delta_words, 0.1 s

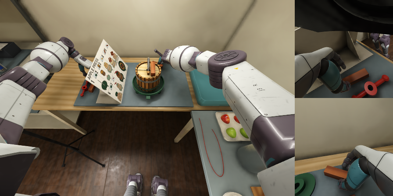R 111 683 849, -38 89 24, 55 0 84, 46, tips 21 25 153, 29 91 155, 5 92 155. L -442 635 629, -2 98 -17, -99 0 12, 47, tips 21 -24 154, 30 -91 155, 6 -91 154. Base. Head 6 56. Camera 733, 0 83 56, 100 0 0

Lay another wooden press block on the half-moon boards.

R left 1 down 6 tipaway 0 open 1t500500500 L right 0 close 1t500500500m500500500 B500500500
